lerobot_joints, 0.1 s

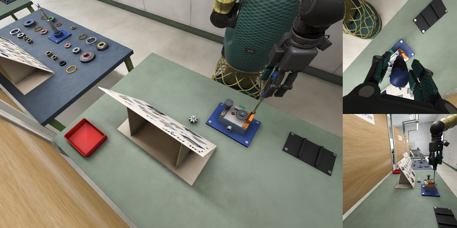R joints 159 -4 31 87 -8 -73 104, 683 86 271, 0 0 -100, 94 33 0, 54. Torso joints 408. Base. Camera 1113 -22 674, -44 -29 -85, -43 90 -8
{"j1.pos": 158.9, "j2.pos": -4.1, "j3.pos": 31.2, "j4.pos": 86.8, "j5.pos": -7.8, "j6.pos": -73.2, "j7.pos": 103.7, "grip.pos": 48, "t1.pos": 407.9, "forward.pos": 0.0, "left.pos": 0.0, "turn_left.pos": 0.0}

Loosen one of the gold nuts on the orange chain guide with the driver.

{"j1.pos": 159.1, "j2.pos": -4.0, "j3.pos": 31.2, "j4.pos": 86.7, "j5.pos": -7.7, "j6.pos": -73.5, "j7.pos": 105.1, "grip.pos": 48, "t1.pos": 406.9, "forward.pos": 0.0, "left.pos": 0.0, "turn_left.pos": 0.0}
